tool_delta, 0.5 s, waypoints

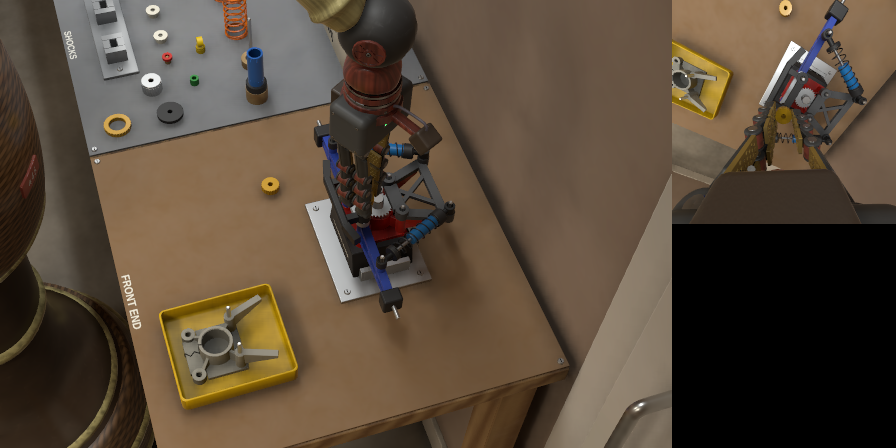R 60 1026 779, 0 100 0, 65 0 76, 22. Camera 1191, 2 82 58, 100 -2 0

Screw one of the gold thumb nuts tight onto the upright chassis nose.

R499500510501499500491
